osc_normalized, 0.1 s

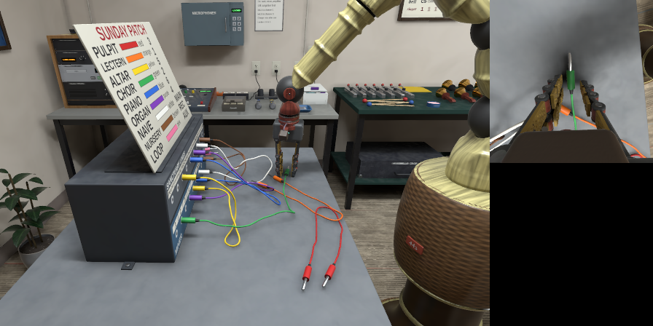R 477 -316 22, -4 -7 -100, -84 54 0, 31. Base. Camera 894 553 494, -27 -87 -42, -95 30 -1

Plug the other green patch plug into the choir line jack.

[0.001, -0.002, -0.002, 0.000, 0.000, 0.000, 0.99, 0.000, 0.000, 0.000]
